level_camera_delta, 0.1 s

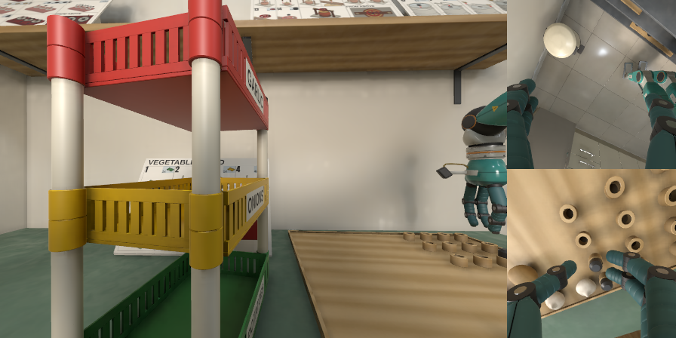R 537 126 444, 1 100 -1, 47 1 88, 35, tips 0 -27 145, 12 25 146, -12 25 146. L -522 -28 -214, 0 100 0, 89 0 45, 126, tips 0 75 145, 12 -74 147, -12 -74 147. Base. Head -27 0. Camera 1089, 0 0 100, 100 0 0

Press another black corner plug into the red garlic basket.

R498499500500500500501t500500500i500500500m500500500 L498501499500500500500 B490485488
